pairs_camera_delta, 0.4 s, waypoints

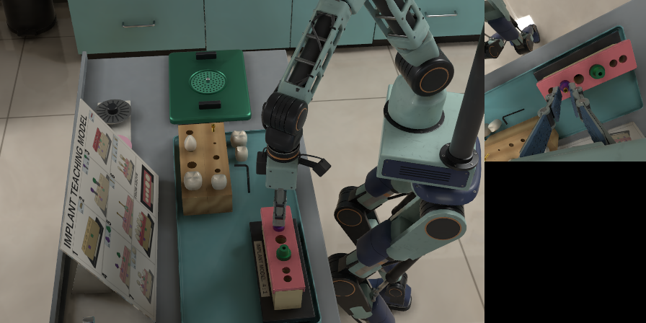R 79 109 1555, 0 71 71, -9 70 -71, 19. Camera 1318, 0 -71 -71

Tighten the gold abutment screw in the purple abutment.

position x=+0 y=+0 z=+0 rotation rx=+0.0 ry=-0.1 rz=-0.1 grip=-19
